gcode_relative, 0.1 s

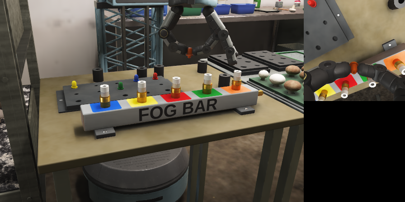R 734 -15 126, 1 0 -100, 45 89 0, 9, tips 0 -18 158, 30 108 170, 0 14 160, -30 101 173. Camera 1384 -299 293, -89 25 -39, 27 96 0

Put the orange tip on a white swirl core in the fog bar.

G91 G1 X14.1 Y17.6 Z4.5 A-0.1 B0.2 C-0.1 S0.0
